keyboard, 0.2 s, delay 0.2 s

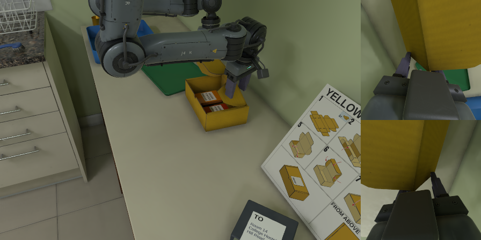R 175 509 783, -5 98 17, 79 -7 62, 50. L 112 510 998, 5 98 -17, -99 7 10, 51. Base. Camera 1461, -1 63 78, 100 1 0

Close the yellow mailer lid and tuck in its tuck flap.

R> f11 s4 x1 L> a1 f12 w4 x1
